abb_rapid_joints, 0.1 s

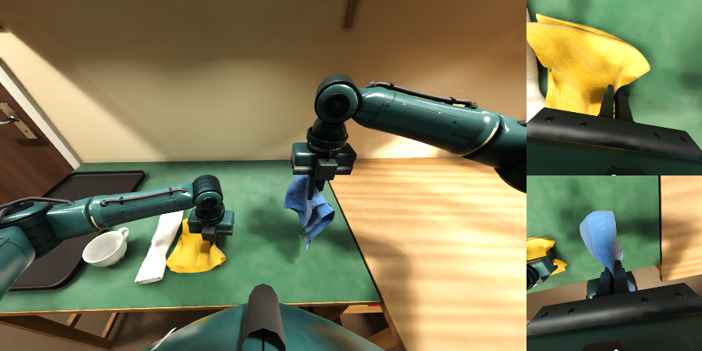R joints 94 36 -81 110 97 -100 -105, 406 -114 1013, -1 0 -100, 0 -100 0, 4. L joints 66 37 -85 109 67 -92 -110, 402 143 814, 0 9 -100, -1 -100 -9, 4. Torso joints 373. Base. Head 0 40. Camera 114 0 1311, 77 0 -64, 0 -100 0
T_ROB_R: MoveAbsJ [93.8,35.6,-80.9,110.0,97.2,-99.8,-104.5], vmax, fine, tool0;
T_ROB_R: g_MoveTo 3.7;
T_ROB_L: MoveAbsJ [65.6,37.5,-84.6,108.7,67.0,-91.8,-109.7], vmax, fine, tool0;
T_ROB_L: g_MoveTo 4.3;
Set_torso [372.9];
Set_base [0.0,0.0,0.0];
Set_head [0.0,40.0];

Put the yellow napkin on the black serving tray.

T_ROB_R: MoveAbsJ [93.8,35.6,-80.9,109.9,97.3,-99.8,-104.6], vmax, fine, tool0;
T_ROB_R: g_MoveTo 0.0;
T_ROB_L: MoveAbsJ [65.5,37.7,-84.6,108.7,66.9,-91.6,-109.9], vmax, fine, tool0;
T_ROB_L: g_MoveTo 0.0;
Set_base [0.0,-0.1,0.0];
